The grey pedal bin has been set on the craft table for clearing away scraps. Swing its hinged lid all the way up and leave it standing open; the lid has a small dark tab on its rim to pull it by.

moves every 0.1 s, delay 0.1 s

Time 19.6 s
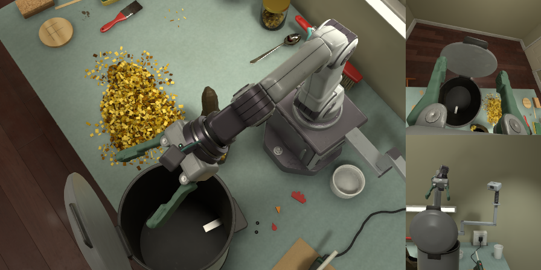C569 R475679298426556462454500589100

hold
hold
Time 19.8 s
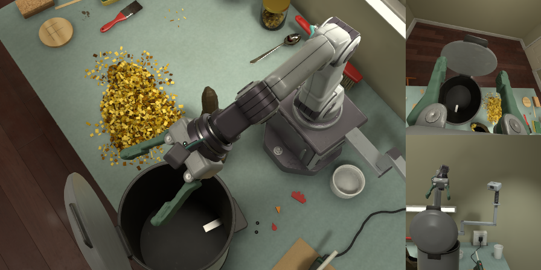C569 R475679298426556462454500589100

hold
hold
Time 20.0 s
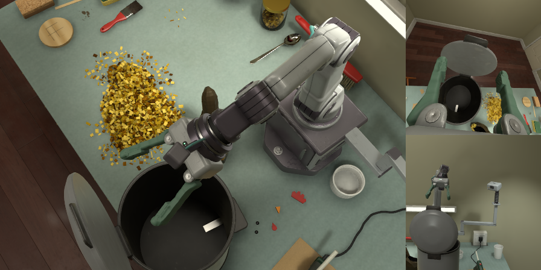C569 R475679298426556462454500589100

hold
hold
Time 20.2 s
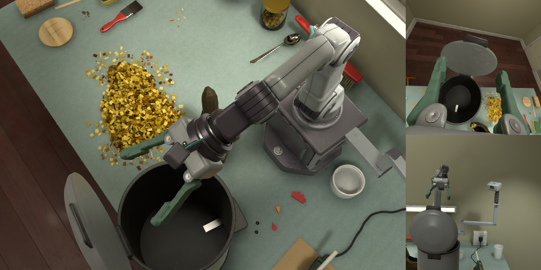C569 R475679298426556462454500589100

hold
hold
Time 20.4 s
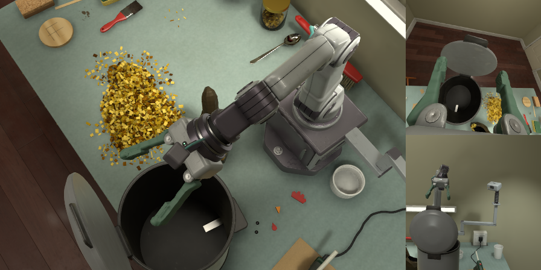C569 R475679298426556462454500589100

hold
hold
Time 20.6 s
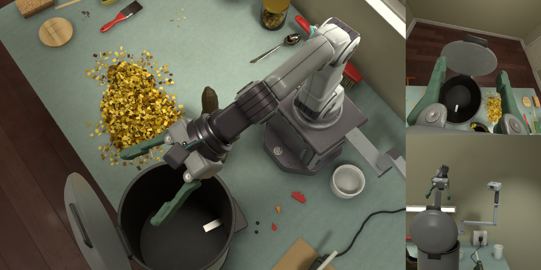C569 R475679298426556462454500589100

done
